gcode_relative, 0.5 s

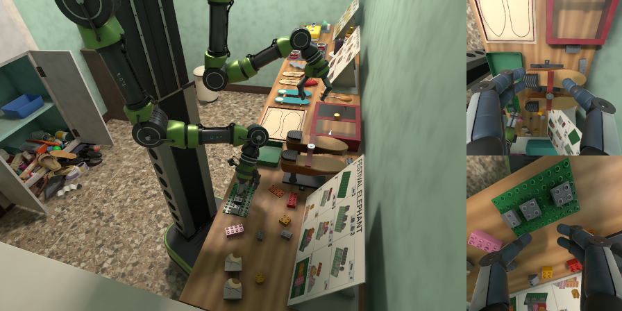R 332 -8 75, -3 6 -100, -11 99 6, 39, tips 0 -28 145, 12 28 147, -12 28 146. L 341 400 291, 0 0 -100, 94 34 0, 58, tips 0 38 145, 12 -37 147, -12 -37 147. Base. Camera 803 -517 869, -54 52 -66, 74 67 -8

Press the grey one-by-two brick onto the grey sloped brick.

T1 G91 G1 X102.7 Y-44.8 Z-12.5 A-0.4 B-1.0 C-34.7 S40.2
T2 G91 G1 X0.4 Y0.0 Z-0.1 A0.0 B0.0 C0.0 S57.8
